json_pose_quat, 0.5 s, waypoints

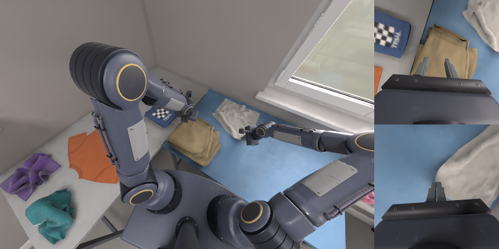R 510 -205 827, 21 18 -96, 93 27 26, 2. L 454 150 971, 38 0 -93, -1 -100 0, 41. Base. Camera 40 21 1555, 53 18 -83, 32 -95 0
{"right": {"position": [0.510, -0.205, 0.827], "rotation": [0.033, 0.589, 0.796, 0.137], "gripper": 0.002}, "left": {"position": [0.454, 0.150, 0.971], "rotation": [0.000, 0.981, -0.004, 0.192], "gripper": 0.041}, "base": [0.000, 0.000, 0.000]}

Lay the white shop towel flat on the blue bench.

{"right": {"position": [0.530, -0.151, 0.827], "rotation": [0.028, 0.549, 0.824, 0.139], "gripper": 0.001}, "base": [-0.002, -0.002, -0.092]}
